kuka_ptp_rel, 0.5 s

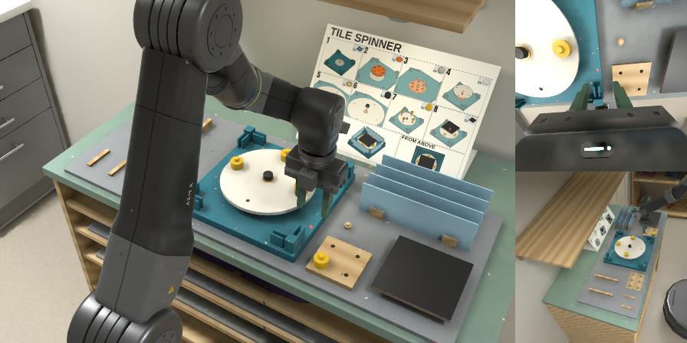R joints -1 35 92 0 52 1, 524 -56 112, 0 0 -100, 0 -100 0, 44. Torso joints 494. Base. Camera -214 -396 888, 64 41 -65, 53 -85 -1

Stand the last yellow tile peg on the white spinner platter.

PTP_REL {A1 6.50, A2 -0.20, A3 8.64, A4 0.02, A5 -8.42, A6 -6.53}
